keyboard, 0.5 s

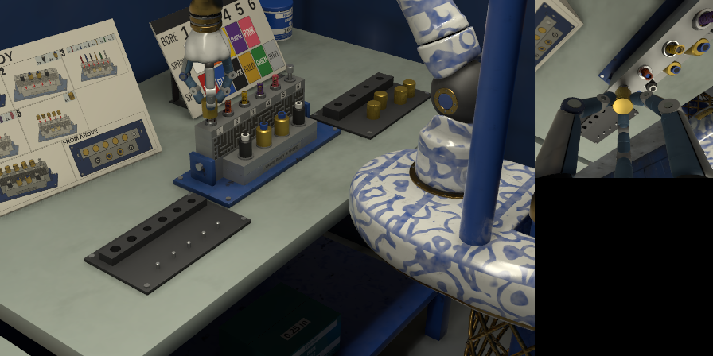R -117 754 1547, 0 100 0, 92 0 -40, 24, tips 0 -21 146, 16 9 146, -18 10 146. Base. Camera 938, 0 52 86, 100 1 0

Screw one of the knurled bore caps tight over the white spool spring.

> f12 x15
